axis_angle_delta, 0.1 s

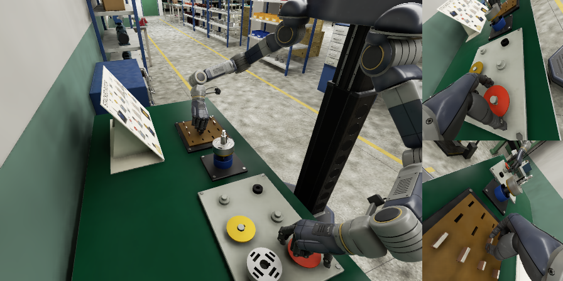R 501 -203 23, 24 0 -97, 0 100 0, 4, tips 15 32 124, 15 60 126, 6 43 74, -10 40 66, -22 40 59. L 426 425 19, 0 0 -100, -55 84 0, 92, tips 15 7 125, 24 -100 126, 6 -100 125, -10 -40 66, -22 -39 60. Base. Camera 745 612 564, -28 -77 -58, -94 35 -1

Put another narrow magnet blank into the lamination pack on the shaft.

right position: 0.0 0.0 -0.1; gripper: 0.0; thumb: 0.0 0.5 -0.1; index: 0.1 -0.7 -0.2; middle: 0.0 0.0 0.0; ring: 0.0 0.0 -0.1; little: 0.0 0.0 0.0
left position: 0.0 0.0 0.0; gripper: 9.1; thumb: 0.0 0.0 0.0; index: 0.0 0.1 0.0; middle: 0.0 -0.1 0.0; ring: 0.0 0.0 0.0; little: 0.1 0.0 -0.1
base: 0.0 0.0 0.0
